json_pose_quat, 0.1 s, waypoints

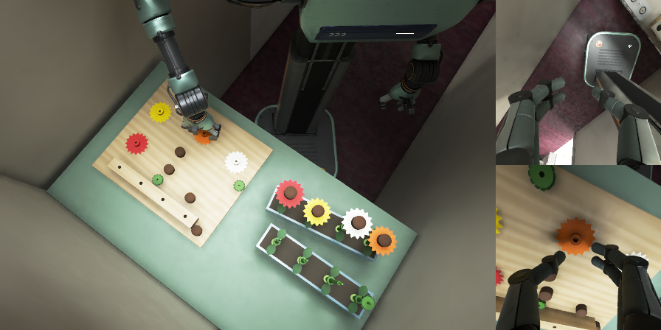R 160 -400 65, 1 1 -100, 21 98 1, 39, tips 0 -28 145, 12 27 146, -12 27 147. L 54 254 12, 0 3 -100, 1 -100 -3, 39, tips 0 29 145, 12 -28 147, -12 -28 147. Base. Camera 562 -271 1168, -25 1 -97, 2 100 1
{"right": {"position": [0.160, -0.400, 0.065], "rotation": [0.003, 0.106, 0.994, 0.007], "gripper": 0.039, "thumb": [0.000, -0.028, 0.145], "index": [0.012, 0.027, 0.146], "middle": [-0.012, 0.027, 0.147]}, "left": {"position": [0.054, 0.254, 0.012], "rotation": [0.014, -1.000, -0.006, -0.002], "gripper": 0.039, "thumb": [0.000, 0.029, 0.145], "index": [0.012, -0.028, 0.147], "middle": [-0.012, -0.028, 0.147]}, "base": [0.000, 0.000, 0.000]}

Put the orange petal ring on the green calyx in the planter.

{"right": {"position": [0.149, -0.402, 0.056], "rotation": [0.007, 0.106, 0.994, 0.007], "gripper": 0.038}, "left": {"position": [0.055, 0.254, 0.012], "rotation": [0.013, -1.000, -0.006, -0.006], "gripper": 0.040, "thumb": [0.000, 0.029, 0.146]}}
